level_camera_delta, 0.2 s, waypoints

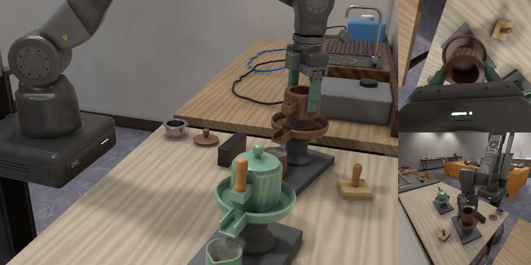R 241 335 949, 0 100 0, 29 0 -96, 81. Base. Camera 1310, 0 40 91, 100 -1 0

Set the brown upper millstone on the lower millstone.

R499519500500500500490 B500501500
